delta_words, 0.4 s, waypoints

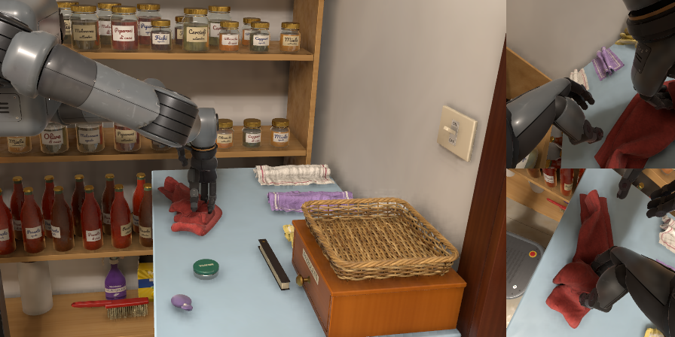R -122 592 1248, -4 85 -53, 8 53 84, 38, tips 17 19 123, 26 74 125, 6 74 124, -15 74 121. L -137 527 1418, 9 100 1, -97 9 -24, 49, tips 16 -14 123, 27 -80 124, 6 -80 124, -16 -80 121. Base. Camera 630, 1 36 93, 100 -4 0

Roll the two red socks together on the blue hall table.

R right 1 away 8 tipaway 10 tipright 1 open 11t500493500i501507500m500507500r499507499 L right 0 tipaway 0 open 1t500500500i500501500r500500500 B500500500
